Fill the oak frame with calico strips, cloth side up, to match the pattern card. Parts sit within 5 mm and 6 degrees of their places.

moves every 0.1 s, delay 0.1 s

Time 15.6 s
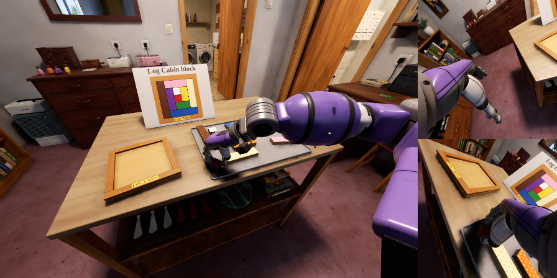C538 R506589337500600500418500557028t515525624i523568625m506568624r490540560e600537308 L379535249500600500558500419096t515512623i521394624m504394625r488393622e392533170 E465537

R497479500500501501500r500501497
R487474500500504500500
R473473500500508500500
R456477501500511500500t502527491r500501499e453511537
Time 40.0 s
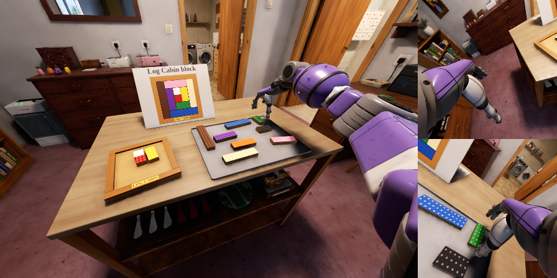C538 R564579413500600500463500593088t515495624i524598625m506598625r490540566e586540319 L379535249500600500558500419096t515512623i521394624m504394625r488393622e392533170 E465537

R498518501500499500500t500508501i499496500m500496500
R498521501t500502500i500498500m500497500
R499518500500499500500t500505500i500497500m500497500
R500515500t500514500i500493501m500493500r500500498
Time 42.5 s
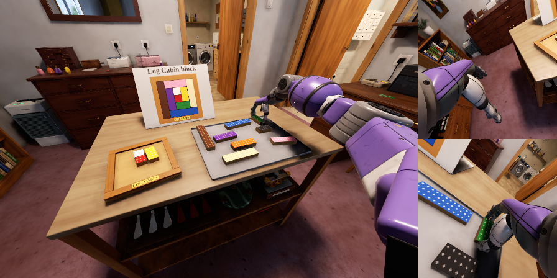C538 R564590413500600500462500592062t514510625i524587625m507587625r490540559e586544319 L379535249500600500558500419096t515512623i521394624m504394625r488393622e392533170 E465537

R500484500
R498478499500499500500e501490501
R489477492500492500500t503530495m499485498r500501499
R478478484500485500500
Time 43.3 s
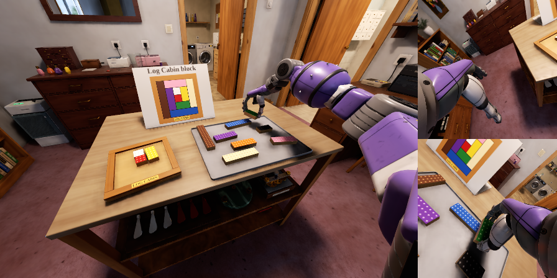C538 R548576402501600500437500577062t515509625i523586625m506586625r490542556e590540317 L379535249500600500558500419096t515512623i521394624m504394625r488393622e392533170 E465537

R448494463499480501500
R447496462499480501500e498500501
R447496463499481501500e494500504
R446497462500481501500
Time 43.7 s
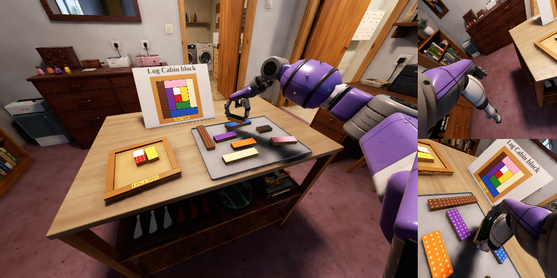C538 R527574387501600500417501556062t515509625i523586625m506586625r490542556e590540316 L379535249500600500558500419096t515512623i521394624m504394625r488393622e392533170 E465537

R448498463499481500500t501530495i500483499r500501500
R449499463499481500500
R447499463499481501500
R447500463500481501500e475506513
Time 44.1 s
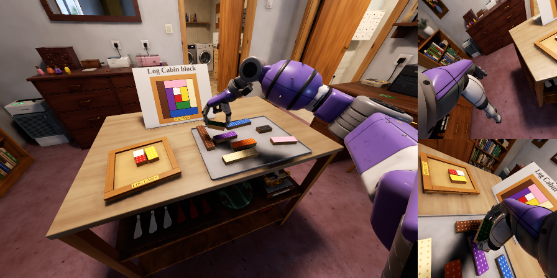C538 R505573371501600500405501532062t515509625i524586625m506586625r490543556e585542320 L379535249500600500558500419096t515512623i521394624m504394625r488393622e392533170 E465537

R449500464500481500500e471505514
R448501463500481500500e467506514
R448502462499480500500e463507513
R448503463499480500500e459507512
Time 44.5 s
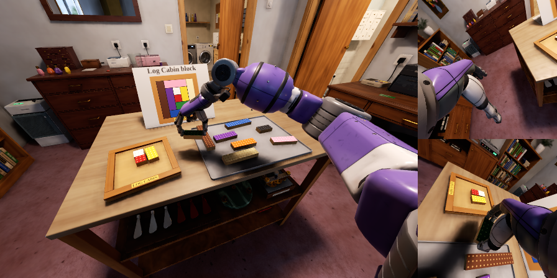C538 R483574356501600500400501505062t514509625i524586625m506586625r490543556e573544326 L379535249500600500558500419096t515512623i521394624m504394625r488393622e392533170 E465537

R447504463500480500500e456508510
R449505465500480501500e453506508
R452507466500479501500
R459509470500480500500
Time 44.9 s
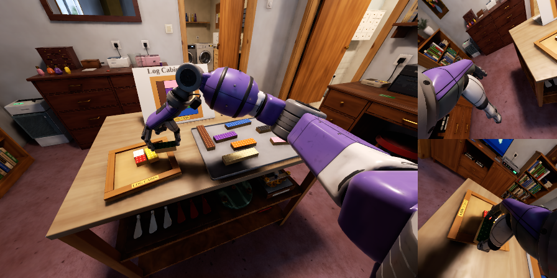C538 R461575340501600500403501475062t514509625i524586625m506586625r490543556e554547330 L379535249500600500558500419096t515512623i521394624m504394625r488393622e392533170 E465537

R472509479500485500500
R483508488500489501500
R493506495500494501500
hold
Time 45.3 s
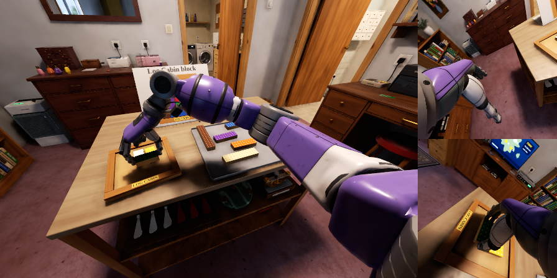C538 R451579332501600500411501455062t514509625i524586625m506586625r490543556e540550330 L379535249500600500558500419096t515512623i521394624m504394625r488393622e392533170 E465537

R500501500500499500500
hold
hold
hold
R500506499500502500500
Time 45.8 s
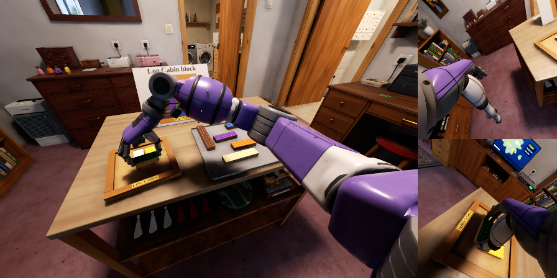C538 R450579332501600500411500454062t514509625i524586625m506586625r490543556e539550330 L379535249500600500558500419096t515512623i521394624m504394625r488393622e392533170 E465537

R501512498500503501500
R501515499
R500514501
R499511503
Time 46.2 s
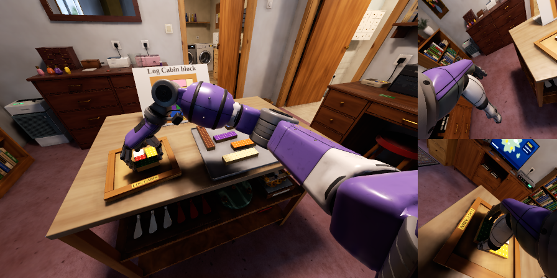C538 R450585332500600500410500456062t514509625i524586625m506586625r490543556e541553329 L379535249500600500558500419096t515512623i521394624m504394625r488393622e392533170 E465537

R498506503
R498503502
R499502501
hold
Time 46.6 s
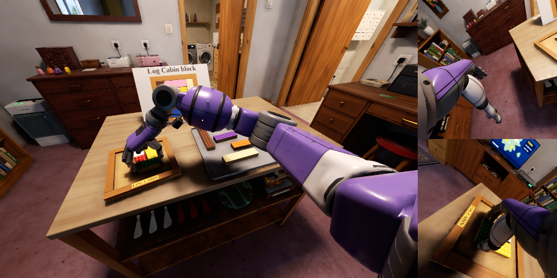C538 R450587333500600500410500456062t514509625i524586625m506586625r490543556e540554329 L379535249500600500558500419096t515512623i521394624m504394625r488393622e392533170 E465537

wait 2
R500501500t501515499i499492500m500493499
Rt501500500i500499500m500499500
R500501500t500499500i500501500m500501500
Rt500499500i500502500m500502500
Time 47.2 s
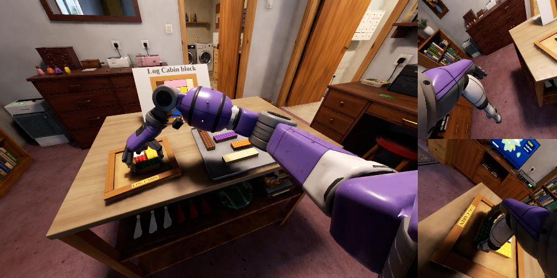C538 R450587333500600500410500456063t515508625i524586626m506587625r490543556e540554329 L379535249500600500558500419096t515512623i521394624m504394625r488393622e392533170 E465537

Rt500499500i500502500m500502500
R500499500t500498500i500503500m500503500
R500493500t500491500i500508500m500508500r500498504
R500485500i500507500m500506500r500499505
R500479500t500495500i500503500m500503500r500499505
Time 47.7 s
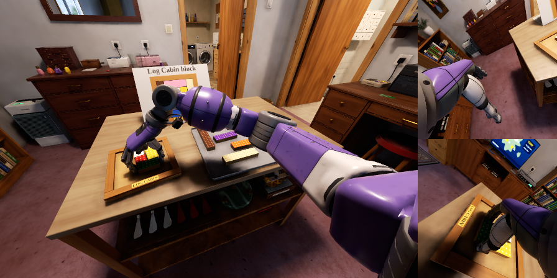C538 R450586333500600500410500456074t515503625i524592626m506592626r490543557e540554329 L379535249500600500558500419096t515512623i521394624m504394625r488393622e392533170 E465537

R500477500r500499505e498486503
R500484500r500499504
Rr500499503
hold
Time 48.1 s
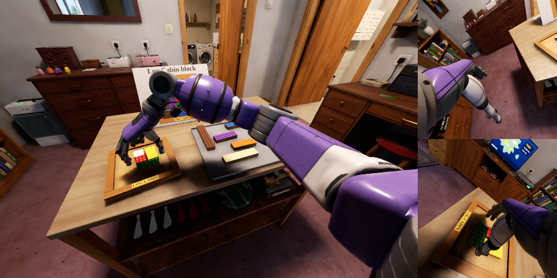C538 R450578333500600500410500456082t515498625i524595626m506595625r490541564e539549330 L379535249500600500558500419096t515512623i521394624m504394625r488393622e392533170 E465537

Rr500500501
R501499501500502500500t500502500i500498500m500497500r500500501
R509493506500510500500t500507500i500492500m500492500
R519488512500519500500t500511500i500489500m500488500
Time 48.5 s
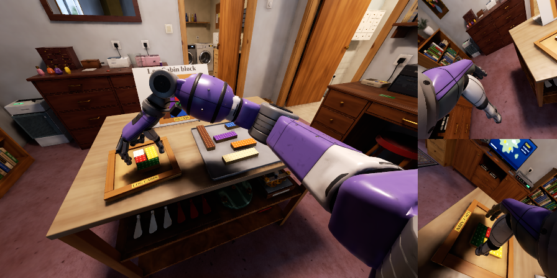C538 R451577334500600500408500462075t515501625i524592626m506592625r490540566e542549330 L379535249500600500558500419096t515512623i521394624m504394625r488393622e392533170 E465537

R532487520500526500500t500510500i500489500m500490500
R542491527500530500500t500503500i500496500m500495500
R550494532500532500500t500503500i500497500m500497500
R552497533499533500500e553491489
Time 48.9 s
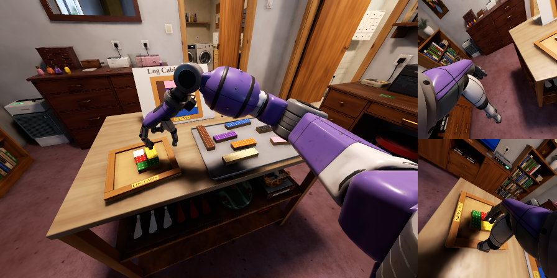C538 R467573344500600500400500502058t515509625i524582626m506582626r490540566e560546329 L379535249500600500558500419096t515512623i521394624m504394625r488393622e392533170 E465537

R554499535499533500500t500503500m500499500e551489486
R553500535500532500500t500503500i499498500m500498500
R552502533500531499500t500501500i499500500m500500499
R554503535500533499500
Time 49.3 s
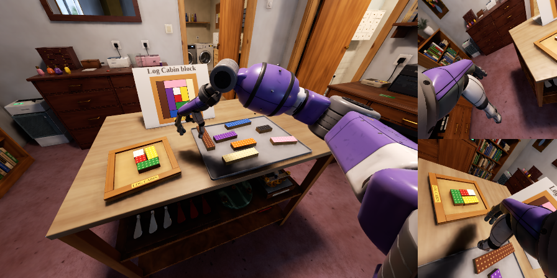C538 R490573359499600500412500547053t515513625i523580626m506580625r490540566e579542323 L379535249500600500558500419096t515512623i521394624m504394625r488393622e392533170 E465537

R553505534500533499500i500501500m500501500
R551506533500532500500
R545508528500530500500
R537510524500527500500
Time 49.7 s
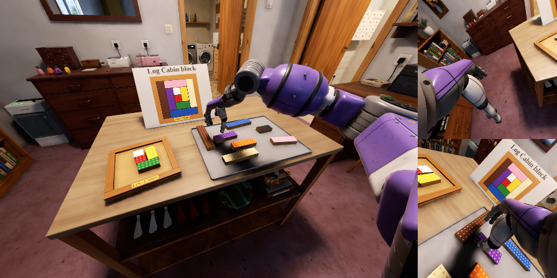C538 R509575371499600500438500579054t515512625i523581626m506581625r490540566e588541318 L379535249500600500558500419096t515512623i521394624m504394625r488393622e392533170 E465537

R524510515500520499500
R513509509500514499500
R504506503500507499500
hold
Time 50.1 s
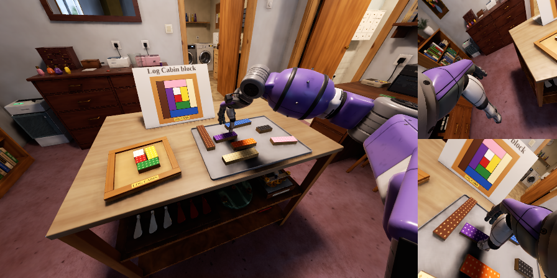C538 R518579377500600499462501592054t515512625i523581626m506581625r490540566e592540315 L379535249500600500558500419096t515512623i521394624m504394625r488393622e392533170 E465537

hold
R500500500501500500500
R500500500
R500500500500500500500
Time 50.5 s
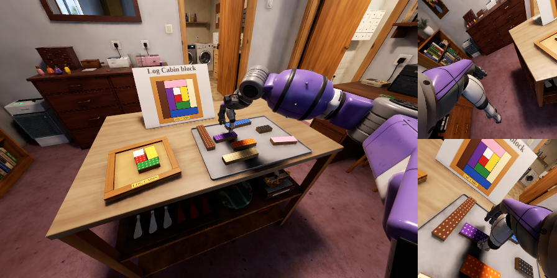C538 R518579377500600500462500593054t515512625i523581626m506581625r490540566e591540315 L379535249500600500558500419096t515512623i521394624m504394625r488393622e392533170 E465537

R500502500t500503500i500497500m500497500
R500511499t500505500i500495500m500495500
R500521498m500495500
R500525499t500505500i500495500m500495500
R500522500t500505500i500495500m500495500
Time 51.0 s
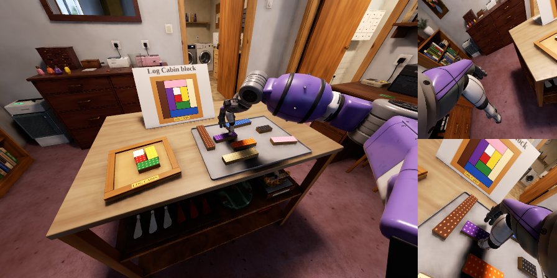C538 R518583376500600500462500593045t515516625i523577626m506577625r490540566e592541315 L379535249500600500558500419096t515512623i521394624m504394625r488393622e392533170 E465537

R500515500i500494500m500495500
R500509500t500505500i500494500m500495500
Rt500505500i500494500m500495500
Rt500505500i500494500m500495500
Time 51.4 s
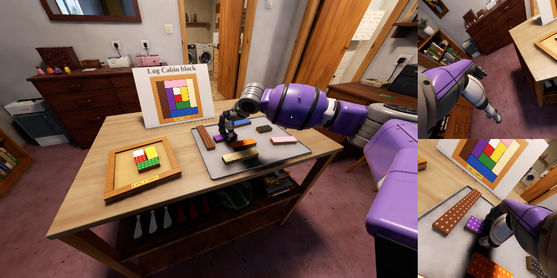C538 R518590376500600500462500593034t515522625i523570626m506570625r490540566e592543314 L379535249500600500558500419096t515512623i521394624m504394625r488393622e392533170 E465537

Rt500505499i500497499m500498499
Rt501517496i499493498m500494498r500500498
Rt502527491i499488496m499490495r500500497
Rt503529490i498486496m499487495r500500497
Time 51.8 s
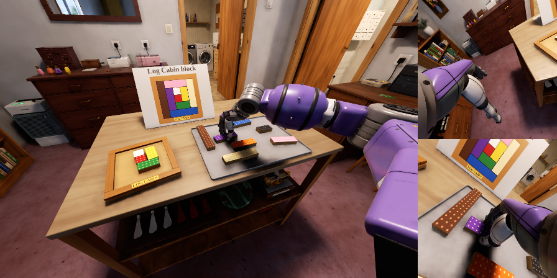C538 R518590376500600500462500593029t515523625i524568626m506568625r490540566e592543314 L379535249500600500558500419096t515512623i521394624m504394625r488393622e392533170 E465537

Rt503529490i498484495m499485495r500500497
Rr500500497
R500499500r500500497
R500496500r500500497
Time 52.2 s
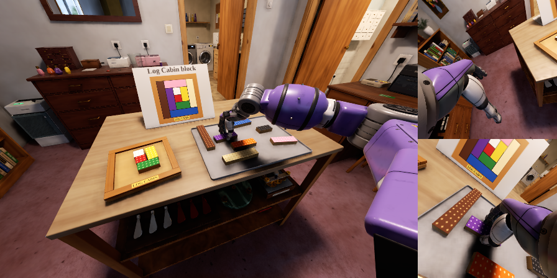C538 R518590376500600500462500593028t515525624i523568626m506568625r490540561e592543314 L379535249500600500558500419096t515512623i521394624m504394625r488393622e392533170 E465537

R500491500e501494500
R500484500r500501497
R499479499500498500500
R491478495500491499500
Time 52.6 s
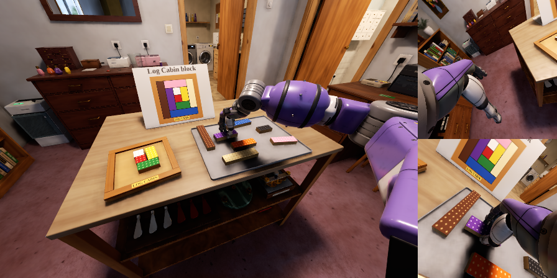C538 R518587376500600500462500593028t515525624i523567626m506568625r490541558e592541315 L379535249500600500558500419096t515512623i521394624m504394625r488393622e392533170 E465537

R480478490500483500500m500486494r500501499
R465480483500477500500
R454484478500473500500
R449489475500472500500
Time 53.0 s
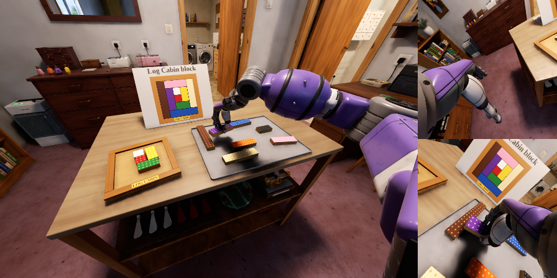C538 R507577371500600500439500579028t515525624i523567625m506568625r490542556e587541318 L379535249500600500558500419096t515512623i521394624m504394625r488393622e392533170 E465537

R445492473499471500500
R443494472500471500500e464505518
R444496472500472500500e461503517
R444497472500473501500
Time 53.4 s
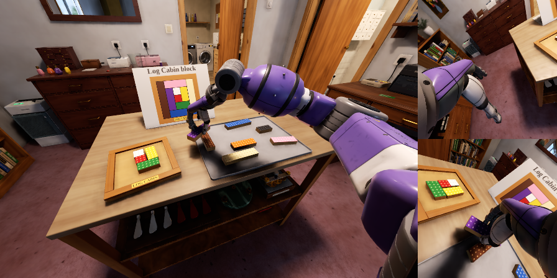C538 R488574361501600500415501553028t515525624i523567625m506568625r490542556e576543324 L379535249500600500558500419096t515512623i521394624m504394625r488393622e392533170 E465537

R445499472499474501500
R444500472500473500500
R444501472500472500500
R444503472500472500500e443501504
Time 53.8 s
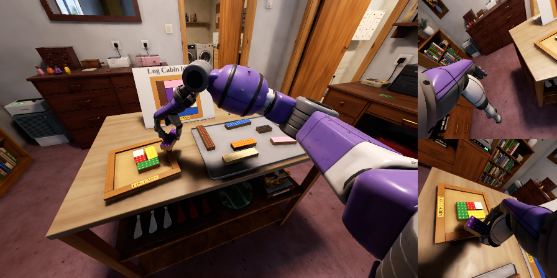C538 R464573349501600500401501515028t515525624i523567625m506568625r490542556e556546330 L379535249500600500558500419096t515512623i521394624m504394625r488393622e392533170 E465537

R446506473500472501500
R450508475500472501500
R459510480500475500500
R472510486500481501500
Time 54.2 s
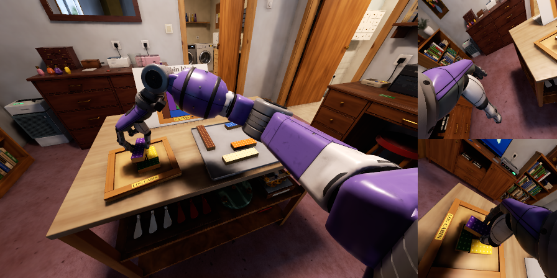C538 R439576337501600500405500470028t515525624i523567625m506568625r490542556e527547329 L379535249500600500558500419096t515512623i521394624m504394625r488393622e392533170 E465537

R485509492500487501500
R495506497500493500500
hold
R500501500
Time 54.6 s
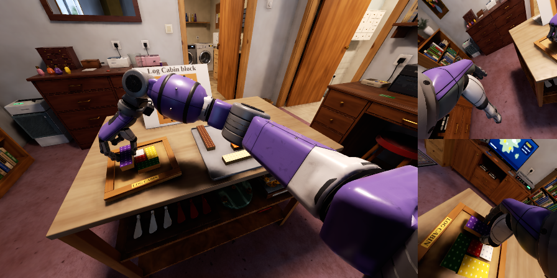C538 R433579334500600500411500455028t515525624i523567625m506568625r490542556e521548327 L379535249500600500558500419096t515512623i521394624m504394625r488393622e392533170 E465537

R500500501501500501500
hold
hold
R499505500499502499500
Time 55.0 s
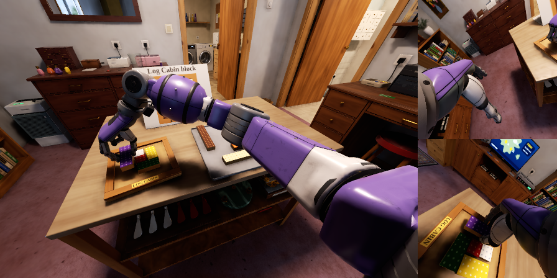C538 R433579334500600500411500454028t515525624i523567625m506568625r490542556e521548327 L379535249500600500558500419096t515512623i521394624m504394625r488393622e392533170 E465537

R497511501499503499500
R498512501
R501508502
R504505502
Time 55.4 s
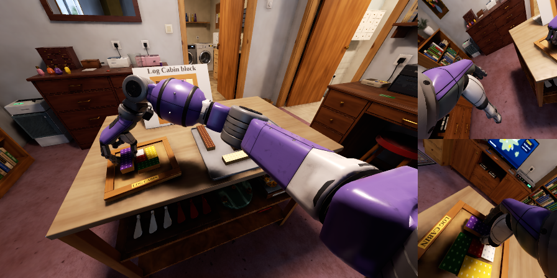C538 R432582334501600499410500456028t515525624i523567625m506568625r490542556e521549327 L379535249500600500558500419096t515512623i521394624m504394625r488393622e392533170 E465537

R505502503
R504501502
R502500501500500499500
R499502499503500495500
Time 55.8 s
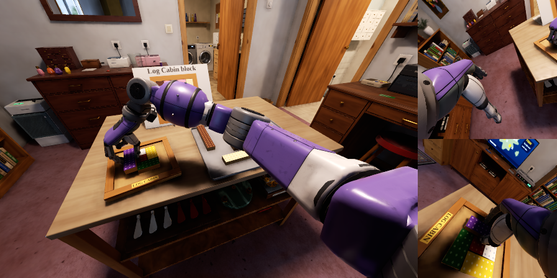C538 R434584335500600500410500456028t515525624i523567625m506568625r490542556e522550327 L379535249500600500558500419096t515512623i521394624m504394625r488393622e392533170 E465537

R497503499506500490500
R496504498506500487500
R496503498506500488500t504529490r500501500
R497502498504500493500
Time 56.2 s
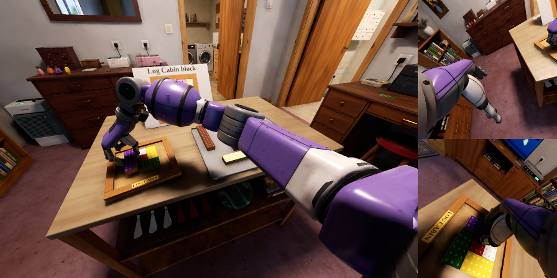C538 R434585335513599506411514457028t515525624i523567625m506568625r490542556e517547326 L379535249500600500558500419096t515512623i521394624m504394625r488393622e392533170 E465537

hold
R500500500
hold
Rt502522494i499488497m499489496
R500501500t501508499i500496499m500496499
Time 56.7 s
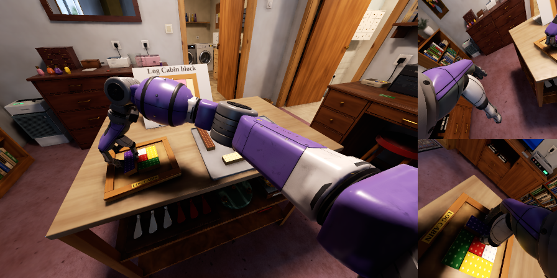C538 R433586335519598509412521457028t516525624i524567625m506567625r490543556e514545325 L379535249500600500558500419096t515512623i521394624m504394625r488393622e392533170 E465537

Rt500499500i500501500m500501500
R500501500t500499500
Rt500499500i500502500m500502500
Rt500498500i500502500m500502500
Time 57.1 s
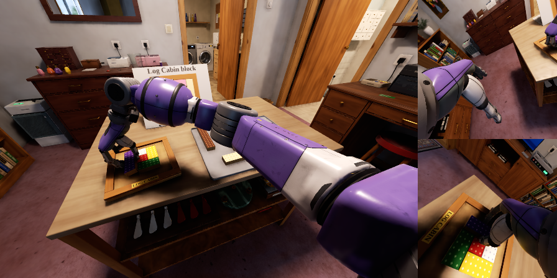C538 R433586335519598509412521457032t516522625i524569626m506569625r490543556e514546325 L379535249500600500558500419096t515512623i521394624m504394625r488393622e392533170 E465537

R500500500t500495500i500506500m500506500r500499501e500496501
R500494500t500489499i500510500m500510500r500499505
R500485501t500488499i500509500m500509500r500497506
R500478500500500500500t500494500r500498506
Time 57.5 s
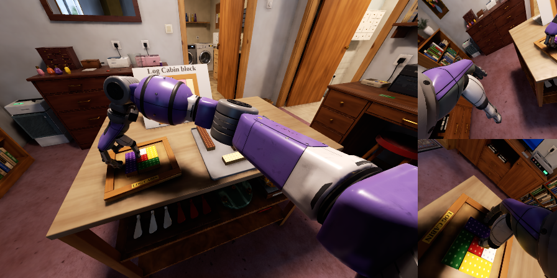C538 R433584335519598509412521457048t516515624i524578626m506578626r490542559e514544325 L379535249500600500558500419096t515512623i521394624m504394625r488393622e392533170 E465537

R502476500500502500500t500499500r500499505
R515480504500509501500t500502500
R531486508499518502500r500500502
R549490513499524502500
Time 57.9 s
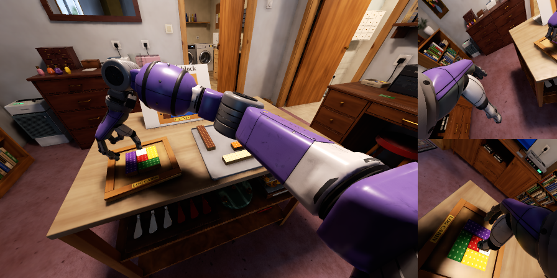C538 R437576336519598508408520465054t515512624i524581626m506581625r490540565e516541327 L379535249500600500558500419096t515512623i521394624m504394625r488393622e392533170 E465537

R557493515499524502500e566501512
R563496516499524502500e571500506
R566497517499524503500e574502499
R566498516499523502500e568500493
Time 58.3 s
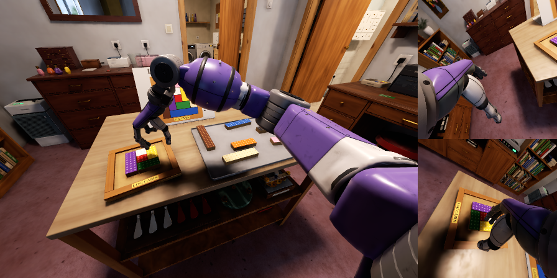C538 R465573343515599500401515503054t515512624i524581626m506581625r490540566e551542331 L379535249500600500558500419096t515512623i521394624m504394625r488393622e392533170 E465537

R567499517500523502500e570498486
R567500517500522502500e567495480
R567500517500522502500
R566501516500521501500
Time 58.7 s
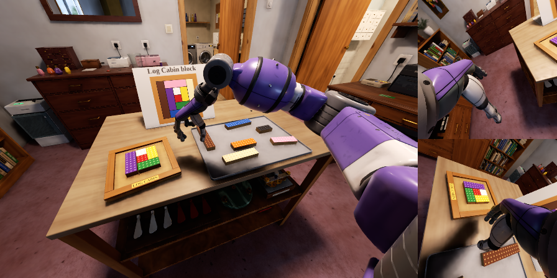C538 R489572349511599496406512531054t515512624i524581626m506581625r490540566e573541326 L379535249500600500558500419096t515512623i521394624m504394625r488393622e392533170 E465537

R567500516501522501500
R566501515501521502500
R566501516501522502500
R566502516501522501500
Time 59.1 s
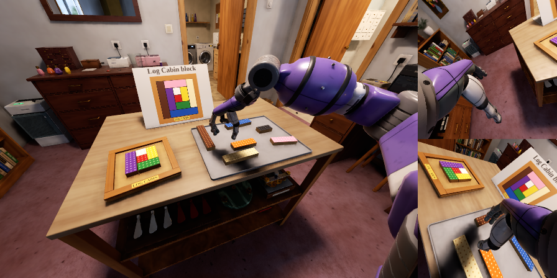C538 R517573355507600495420509560054t515512624i524581626m506581625r490540566e596536312 L379535249500600500558500419096t515512623i521394624m504394625r488393622e392533170 E465537

R566502516501522501500
R567503516502522501500e527485461
R566504516502523501500
R565505516502523501500
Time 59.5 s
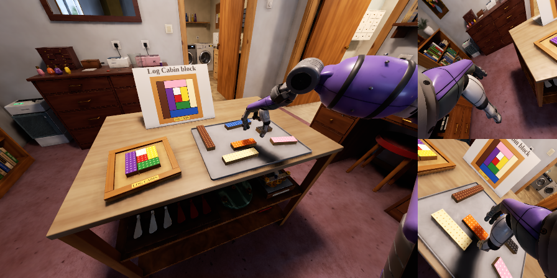C538 R544574362503600495443506582054t515512624i524581626m506581625r490540566e610529295 L379535249500600500558500419096t515512623i521394624m504394625r488393622e392533170 E465537

R566506516502524501500
R560507514503524500500
R554508512503523500500
R537508508502518500500e504498489
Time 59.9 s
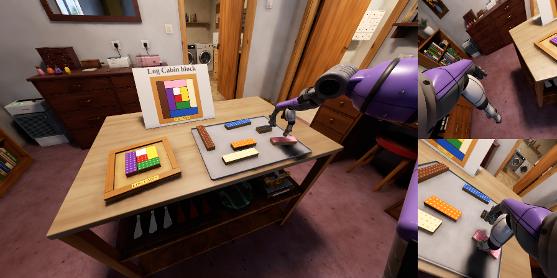C538 R571577368500600498475502597054t515512624i524581626m506581625r490540566e616524283 L379535249500600500558500419096t515512623i521394624m504394625r488393622e392533170 E465537

R520507505502513500500
R507505502501507499500
R502503500500503499500
R500500500500501500500
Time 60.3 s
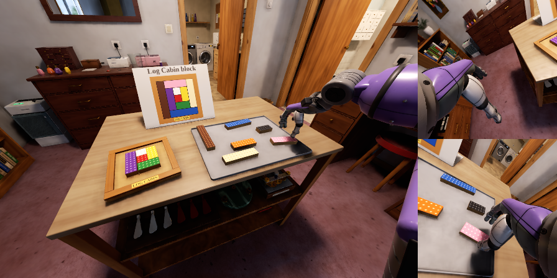C538 R579579370500600500490500600054t515512624i524581626m506581625r490540566e617523280 L379535249500600500558500419096t515512623i521394624m504394625r488393622e392533170 E465537

hold
hold
R499511499t500505500i500495500m500495500
R499521499500501500500
R499525499t499505500i500495500m500495500
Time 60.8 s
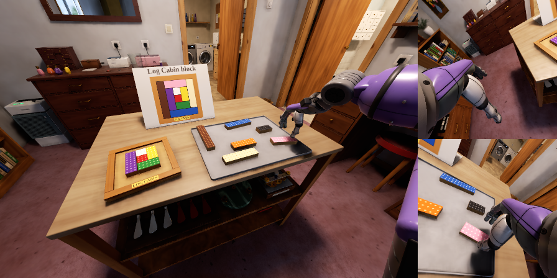C538 R579581370500600500491500600051t516513624i524580626m506580626r490540566e617523280 L379535249500600500558500419096t515512623i521394624m504394625r488393622e392533170 E465537

R499522500t499504500i500494500m500495500
R500516500t500504500i500494500m500495500
R500508500t500504500i500494500m500495500
R500503500t500504500i500494500m500495500
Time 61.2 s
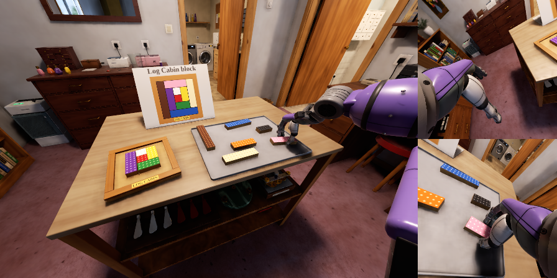C538 R578590370500600500492500600038t515519624i524572626m506573625r490540566e616524281 L379535249500600500558500419096t515512623i521394624m504394625r488393622e392533170 E465537

Rt500504500i500494500m500495500
Rt500501500i500498500m500495500
Ri500497499m500499499
Rt501512498i499493498m500495498r500500499
